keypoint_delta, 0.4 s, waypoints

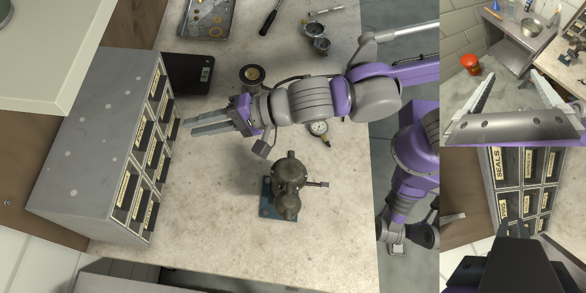R -82 549 323, -90 42 5, 40 89 -20, 19. L 746 481 -41, -72 62 -31, -55 -24 80, 80. Camera 836, -5 89 45, 100 5 0

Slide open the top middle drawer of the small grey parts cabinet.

R444542486494462516484467529 L500500500
